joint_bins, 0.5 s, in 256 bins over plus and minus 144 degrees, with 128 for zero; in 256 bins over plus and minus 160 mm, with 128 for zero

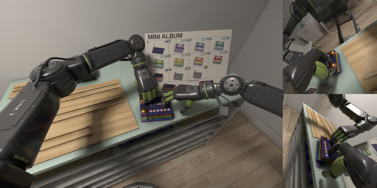R joints 77 56 -83 109 112 -43 -40, 440 -97 849, 7 26 -96, 18 95 27, 67, tips 15 6 124, 23 88 125, 7 88 125, -10 40 66, -21 39 59. L joints 87 15 -84 63 123 -99 -99, 465 35 865, -1 -3 -100, 86 50 -2, 10, tips 20 -35 123, 19 -65 126, 4 -56 123, -12 -57 121, -28 -59 110. Torso joints 299. Base. Head 6 46. Camera 100 7 1269, 69 7 -72, 10 -100 0

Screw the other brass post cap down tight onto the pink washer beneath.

128 128 128 128 128 128 128 137 128 128 128 128 128 128 128 128 128 128 128 128 128 128 128 128 124 128 123 126 121 117 0 125 132 130 128 126 129 127 125 129 128 128 128 128 128 128 128 128 128 128 128 128
